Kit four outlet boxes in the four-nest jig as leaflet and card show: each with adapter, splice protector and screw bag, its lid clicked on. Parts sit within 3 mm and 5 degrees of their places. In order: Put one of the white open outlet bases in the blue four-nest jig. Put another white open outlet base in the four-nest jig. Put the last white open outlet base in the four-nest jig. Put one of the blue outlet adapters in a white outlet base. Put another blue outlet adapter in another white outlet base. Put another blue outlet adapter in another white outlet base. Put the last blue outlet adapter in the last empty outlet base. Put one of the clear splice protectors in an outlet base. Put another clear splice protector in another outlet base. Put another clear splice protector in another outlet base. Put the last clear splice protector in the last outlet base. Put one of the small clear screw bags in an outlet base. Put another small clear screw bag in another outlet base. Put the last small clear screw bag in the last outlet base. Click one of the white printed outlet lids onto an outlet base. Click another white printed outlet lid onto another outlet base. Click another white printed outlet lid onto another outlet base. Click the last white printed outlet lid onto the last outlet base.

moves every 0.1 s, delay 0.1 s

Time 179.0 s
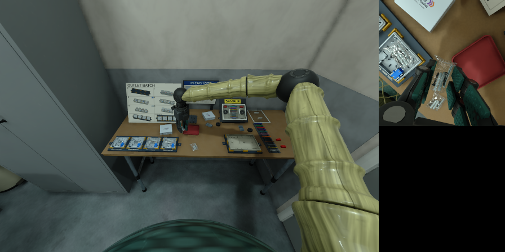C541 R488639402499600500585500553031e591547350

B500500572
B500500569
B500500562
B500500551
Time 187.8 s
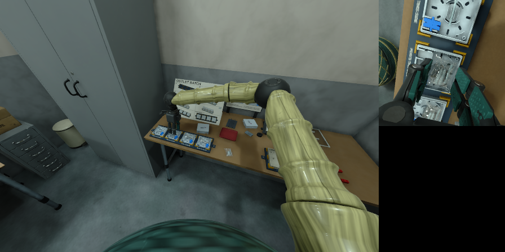C541 R474648408500600500538500593046e577557356

hold
hold
hold
R503490498500501500500
R508480496500503500500
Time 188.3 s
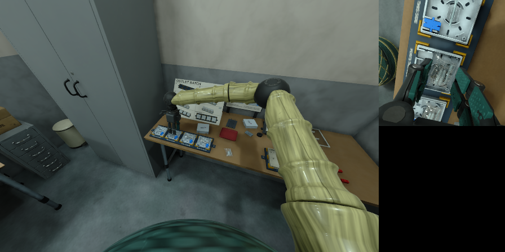C541 R474646407500600500538500593046e577556355

R522478490500509500500
R536485482500514500507
R545491479500517500500e546489485
R547496478499518500500
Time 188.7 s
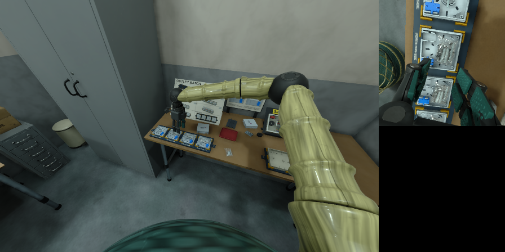C541 R487639401500600501554499584053e591549350

R547499479499518500500
R547500478499518499500
R546500478499518499500
R546500478499519500500
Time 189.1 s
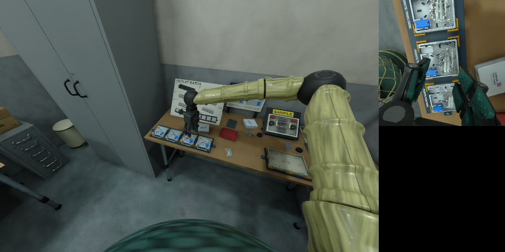C541 R507639392500600501574500567053e611546342

R547500479499519500500
R547500479499518499500e543499473
R546500478499518499500
R546500478499518499500
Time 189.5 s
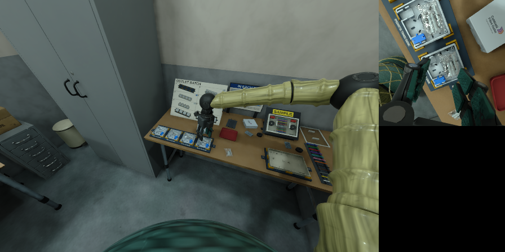C541 R527639383500600500590500544053e629545330

R546500478500518500500
R546501479500518500500
R545504479499518499500
R542507481499517499500e533510468
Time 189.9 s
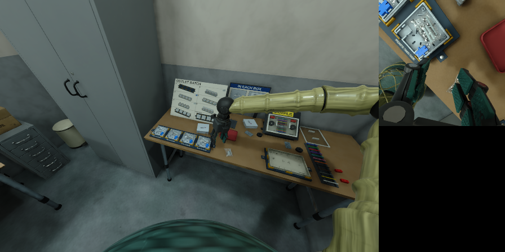C541 R547640374499600501598500518053e646546315

R536514483499514499500
R530520485499511500500
R518522491500507500500
R509521496500504499500
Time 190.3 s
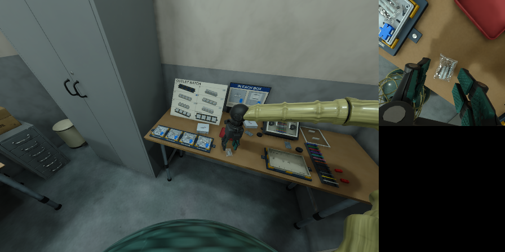C541 R560647367499600500600501501053e656551305

R502513499
R500504500
hold
hold
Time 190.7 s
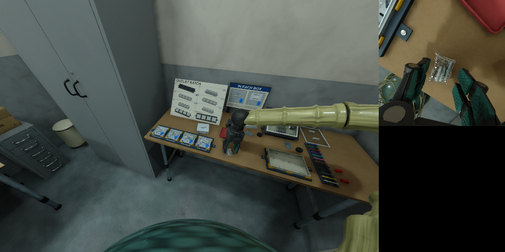C541 R561651367500600500600500500053e656552306

R499508500500498500500
R499516500500496500500
R499517500
R499511500
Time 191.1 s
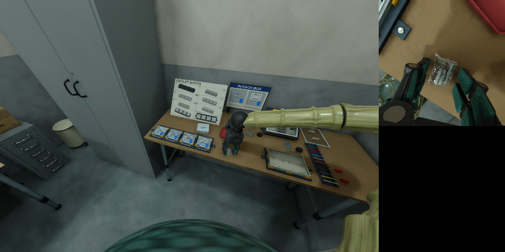C541 R560656367500600500600500504053e655554308

R499505500
hold
hold
R500502500500500500490
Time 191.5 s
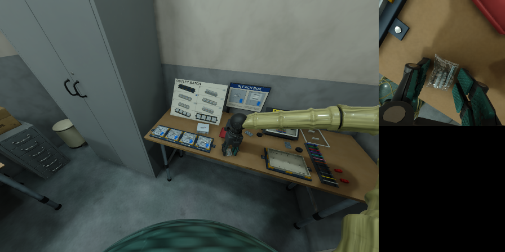C541 R560657367500600500600500504053e655554308

R500502500500500500490
R500502499499500500481
hold
R500503499500500500500
